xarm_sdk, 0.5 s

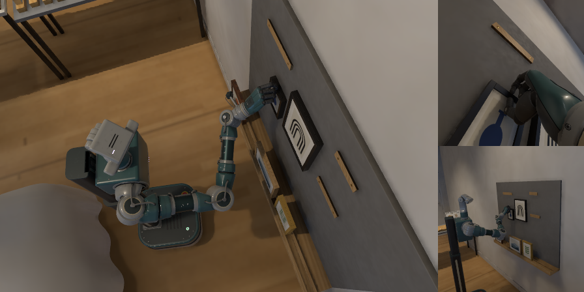R 663 205 1237, 98 16 -8, 8 4 100, 3, tips 18 34 106, 19 58 108, 6 45 63, -10 43 56, -22 42 51. Base. Camera 422 -443 2326, -1 38 -92, 99 -12 -7
arm.set_servo_cartesian([663.3, 205.5, 1237.5, 94.6, 1.4, 99.2])
arm.set_gripper_position(27)
arm.move_thumb(18.0, 33.5, 106.1)
arm.move_index(19.4, 58.2, 107.8)
arm.move_middle(6.4, 44.9, 63.0)
arm.move_ring(-9.9, 43.1, 55.7)
arm.move_little(-21.7, 42.2, 51.2)
base.move(0.0, 0.0, 0.0)

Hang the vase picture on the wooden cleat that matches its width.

arm.set_servo_cartesian([664.2, 205.7, 1235.2, 94.6, 1.3, 99.2])
arm.set_gripper_position(0)
arm.move_thumb(19.7, 42.5, 101.2)
arm.move_index(20.2, 49.2, 102.8)
arm.move_middle(6.4, 44.2, 62.7)
arm.move_ring(-10.0, 43.3, 55.3)
arm.move_little(-21.2, 41.8, 51.6)
base.move(0.1, 0.0, 0.0)
